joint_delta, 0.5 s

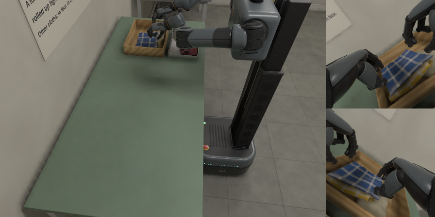R joints -8 100 -28 106 -20 -1 120, 540 -412 130, 27 14 -95, 96 4 28, 32, tips 17 23 123, 26 71 124, 6 72 124, -13 40 67. L joints 82 3 -95 78 23 -66 109, 551 -267 123, 25 -17 -95, -95 16 -28, 32, tips 17 -23 123, 26 -71 124, 6 -71 124, -13 -40 66. Torso joints 669. Base. Camera 391 1151 963, 5 -68 -73, -100 -8 1

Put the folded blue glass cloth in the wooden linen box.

R484504519501504505504500t500499500i500500500m500500500r500500500 L502504504506503497496501t500501501i500500500m500500500r500500500 B500500500
